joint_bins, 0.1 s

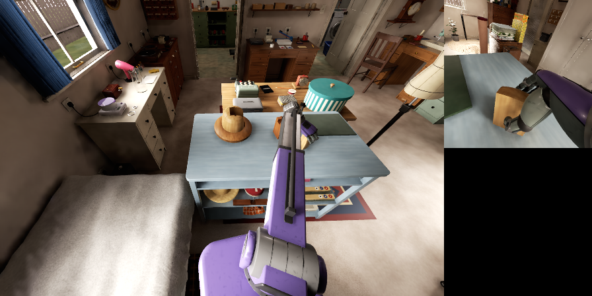R joints 30 88 235 -47 -93 130, 599 -509 89, 14 -40 -91, -89 -45 7, 63, tips 15 9 122, 21 86 123, 4 86 123, -12 87 120, -27 87 105. Torso joints 626. Base. Head -12 49. Camera 30 148 755, 65 -13 -75, -20 -98 0

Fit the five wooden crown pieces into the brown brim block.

128 128 128 128 128 128 171 128 128 128 128 128 128 128 128 128 128 128 128 128 128 128 128 128 128 128 128 128
